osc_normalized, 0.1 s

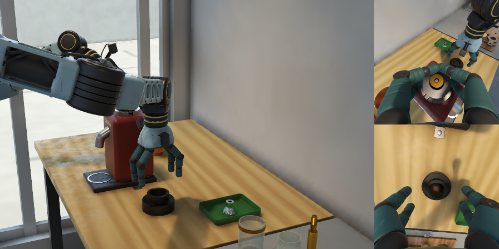R 519 -211 94, 1 0 -100, 100 -1 1, 89, tips 18 -52 131, 19 53 131, -19 53 132, -19 -52 131. L 545 -17 247, 40 -70 -59, -87 -50 0, 0, tips 18 9 125, 19 -2 122, -19 -32 131, -19 33 131. Base. Camera -90 -1253 642, 53 78 -33, 83 -56 1

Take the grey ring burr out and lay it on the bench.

[-0.002, 0.028, 0.086, 0.002, 0.016, -0.276, -0.59, 0.000, 0.000, 0.000, 0.000, 0.000, 0.000, 0.000, 0.000, 0.000, 0.000, 0.000, 0.000, 0.002, 0.002, 0.070, 0.000, 0.000, 0.000, 1.00, 0.000, 0.033, 0.010, 0.000, -0.047, 0.025, 0.000, -0.056, 0.031, 0.000, 0.051, 0.031, 0.000, 0.000, 0.000]
